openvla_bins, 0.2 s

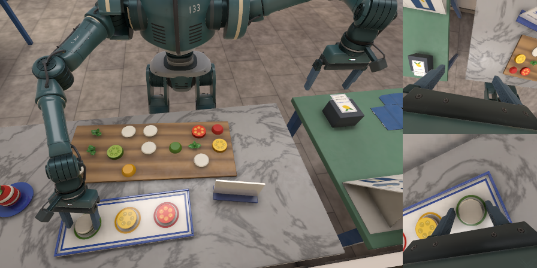R -349 265 640, -4 87 49, -100 -5 0, 70. L 378 -147 652, -3 58 82, -100 4 -6, 110. Base. Camera 1585, 3 -58 -82

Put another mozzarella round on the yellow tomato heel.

128 125 124 128 128 128 162 128 128 128 128 128 128 255 128 128 128
